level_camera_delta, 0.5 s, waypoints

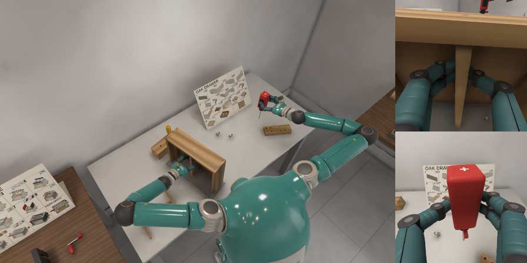R 365 1069 1010, -59 29 76, 79 -2 62, 34, tips 0 -21 142, 12 30 148, -12 30 148. L -42 1200 718, 62 21 76, 77 0 -63, 8, tips 0 13 144, 12 -12 146, -12 -12 146. Base. Camera 1403, -1 80 60, 100 2 0

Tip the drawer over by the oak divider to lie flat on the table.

R500498499500500500486t500539474i500460484m500461485 L522494528484500512492t500460471i500532481m500531482 B499500500
